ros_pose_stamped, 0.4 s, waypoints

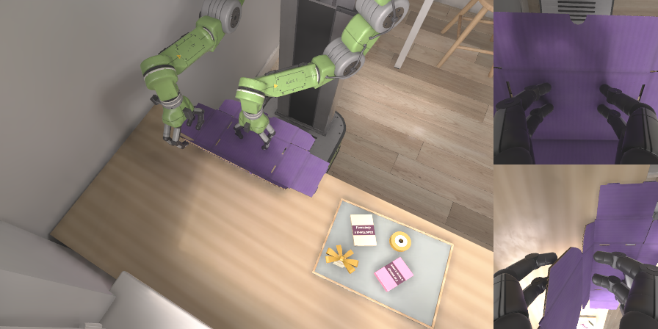R 526 -141 142, 7 14 -99, -100 0 -7, 48, tips 18 -32 130, 18 32 131, -18 31 130, -18 -32 131. L 375 2 17, 1 0 -100, 0 100 0, 73, tips 18 43 146, 18 -45 146, -18 -44 146, -18 44 147. Base. Camera 878 337 1055, -35 -27 -90, -50 86 -6
right_pose: {position: {x: 0.5257, y: -0.1409, z: 0.1424}, orientation: {x: -0.705, y: 0.705, z: 0.026, w: 0.076}}
right_gripper: {position: 0.0479}
right_thumb: {thumb_x: 0.0182, thumb_y: -0.0319, thumb_z: 0.1303}
right_index: {index_x: 0.0184, index_y: 0.0319, index_z: 0.1309}
right_middle: {middle_x: -0.0184, middle_y: 0.0313, middle_z: 0.1302}
right_ring: {ring_x: -0.0184, ring_y: -0.0321, ring_z: 0.1310}
left_pose: {position: {x: 0.3747, y: 0.0023, z: 0.0175}, orientation: {x: 0.000, y: 1.000, z: 0.001, w: 0.005}}
left_gripper: {position: 0.0727}
left_thumb: {thumb_x: 0.0183, thumb_y: 0.0435, thumb_z: 0.1464}
left_index: {index_x: 0.0184, index_y: -0.0452, index_z: 0.1462}
left_middle: {middle_x: -0.0184, middle_y: -0.0443, middle_z: 0.1464}
left_ring: {ring_x: -0.0184, ring_y: 0.0443, ring_z: 0.1467}
base: {forward: 0.0000, left: 0.0000, turn_left: 0.000}

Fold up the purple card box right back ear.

right_pose: {position: {x: 0.4484, y: -0.1402, z: 0.1546}, orientation: {x: -0.707, y: 0.700, z: 0.009, w: 0.095}}
right_gripper: {position: 0.0473}
right_thumb: {thumb_x: 0.0182, thumb_y: -0.0316, thumb_z: 0.1302}
right_index: {index_x: 0.0184, index_y: 0.0317, index_z: 0.1303}
right_middle: {middle_x: -0.0184, middle_y: 0.0317, middle_z: 0.1303}
right_ring: {ring_x: -0.0184, ring_y: -0.0294, ring_z: 0.1299}
left_pose: {position: {x: 0.3736, y: 0.0028, z: 0.0089}, orientation: {x: 0.000, y: 1.000, z: -0.003, w: 0.002}}
left_gripper: {position: 0.0722}
left_thumb: {thumb_x: 0.0184, thumb_y: 0.0437, thumb_z: 0.1465}
left_index: {index_x: 0.0184, index_y: -0.0446, index_z: 0.1462}
left_middle: {middle_x: -0.0184, middle_y: -0.0423, middle_z: 0.1474}
left_ring: {ring_x: -0.0184, ring_y: 0.0408, ring_z: 0.1480}
base: {forward: -0.0004, left: -0.0001, turn_left: 0.000}
